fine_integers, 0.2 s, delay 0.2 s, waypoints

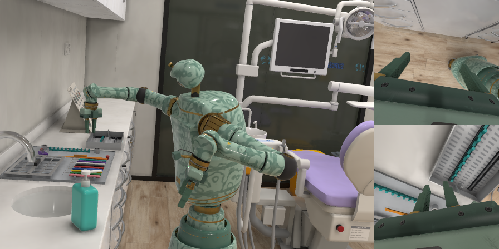R 495 -495 95, 0 0 -100, -91 -42 0, 28. L 304 444 82, 32 -12 -94, -34 -94 0, 110. Base. Camera 784 1687 600, -35 -92 -19, -94 34 9
49488,-49512,9451,-26453,16908,69,2816,30405,44446,8173,29918,-5279,5243,11000,0,0,0

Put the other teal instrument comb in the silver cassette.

52604,-45967,9751,-28731,12696,102,2815,30449,44502,8099,29889,-5428,5227,11000,30,24,-2
